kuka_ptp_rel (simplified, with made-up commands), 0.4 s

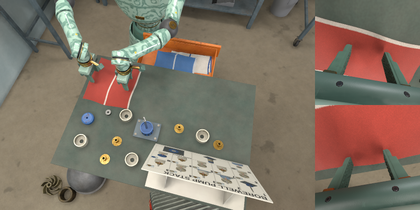R joints 110 9 -104 51 -108 99 -81, 662 -96 853, 0 0 -100, 100 2 0, 59. L joints 92 5 -60 49 106 -126 -7, 665 93 853, 1 0 -100, 100 2 1, 59. Torso joints 198. Base. Camera 1149 406 1821, -38 -13 -92, -25 97 -3

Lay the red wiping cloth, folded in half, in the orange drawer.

R: PTP_REL {A1 -1.77, A2 -0.52, A3 -0.04, A4 -0.55, A5 -0.29, A6 -1.70, A7 0.87}
L: PTP_REL {A1 -1.73, A2 0.44, A3 -0.02, A4 0.04, A5 -2.35, A6 2.31, A7 -1.97}
